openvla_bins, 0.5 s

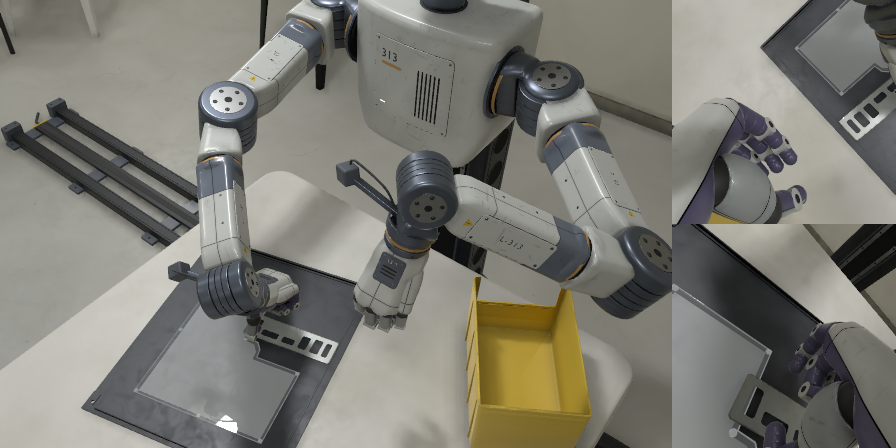R -117 159 1175, 1 71 70, 41 -64 65, 30, tips 16 16 107, 16 78 108, 6 44 74, -10 40 66, -22 39 60. L 65 99 982, 14 31 94, 52 -83 20, 19, tips 15 -29 125, 21 -63 125, 4 -64 125, -12 -64 122, -27 -67 109. Camera 959, -1 -71 -70

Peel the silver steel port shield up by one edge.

124 131 127 128 128 127 80 128 128 128 128 128 128 128 128 128 128 128 128 128 128 128 110 134 143 141 146 117 50 128 128 128 128 128 128 128 128 128 128 128 128 128 128 128
